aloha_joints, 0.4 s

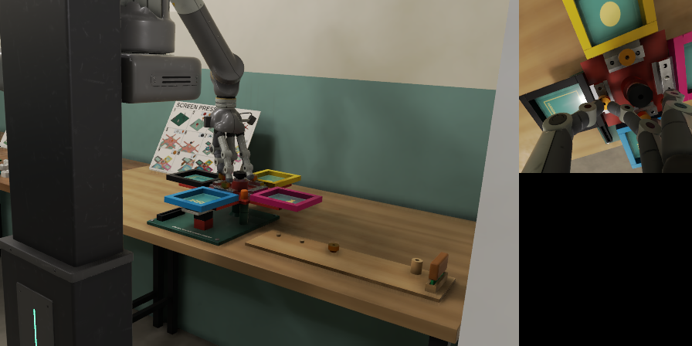R joints -49 59 -35 108 51 39 75, 534 170 939, 0 0 -100, -39 -92 0, 4, tips 0 -14 175, 30 105 172, 0 13 177, -30 95 176. Torso joints 976. Base. Camera -595 -775 1267, 79 57 -22, 59 -80 5
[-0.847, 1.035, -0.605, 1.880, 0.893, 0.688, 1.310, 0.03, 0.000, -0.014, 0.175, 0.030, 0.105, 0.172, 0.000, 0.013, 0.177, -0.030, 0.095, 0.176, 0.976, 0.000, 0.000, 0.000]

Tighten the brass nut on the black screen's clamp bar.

[-0.998, 1.145, -0.793, 1.883, 1.056, 0.866, 2.074, 0.00, 0.000, -0.005, 0.171, 0.030, 0.108, 0.170, 0.000, -0.002, 0.171, -0.030, 0.094, 0.176, 0.975, 0.000, 0.000, 0.000]
